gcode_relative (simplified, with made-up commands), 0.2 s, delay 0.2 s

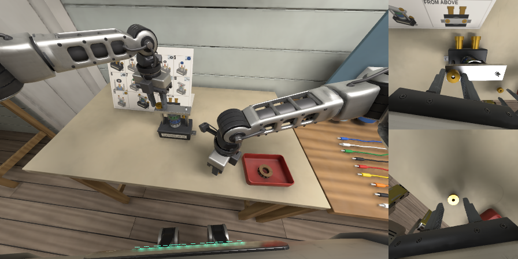R 306 -99 48, 0 0 -100, 80 -60 0, 46. L 512 112 156, 0 0 -100, -39 -92 0, 38. Base. Head -3 50. Camera 117 -4 474, 64 -3 -77, -5 -100 0

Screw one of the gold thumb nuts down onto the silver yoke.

T1 G91 G1 X-0.2 Y-0.3 Z-8.9
T2 G91 G1 X0.0 Y0.0 Z0.0 A0.1 B0.0 C25.2 S38.0
